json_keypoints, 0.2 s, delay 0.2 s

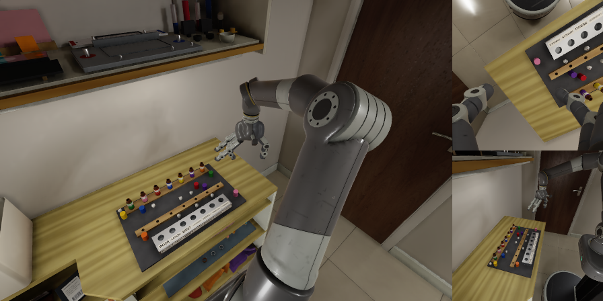R 508 -328 263, 0 2 -100, 51 86 2, 102, tips 0 -69 176, 30 124 158, 0 57 178, -30 124 158. Base. Camera 11 109 842, 64 -42 -65, -56 -83 0
{"arm": {"points": [507.3, -330.0, 382.8, 476.7, -380.4, 261.8, 538.6, -275.3, 263.8], "thumb": [0.0, -68.8, 176.3], "index": [30.3, 124.1, 157.6], "middle": [0.0, 56.5, 178.0], "ring": [-30.3, 124.2, 157.5]}, "base": [0.0, 0.0, 0.000]}

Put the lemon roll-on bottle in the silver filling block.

{"arm": {"points": [586.4, -247.9, 326.9, 555.6, -274.0, 205.2, 624.4, -215.9, 208.7], "thumb": [0.0, -54.3, 175.8], "index": [30.3, 124.7, 157.0], "middle": [0.0, 37.1, 178.0], "ring": [-30.3, 124.7, 157.0]}, "base": [0.1, 0.0, 0.000]}
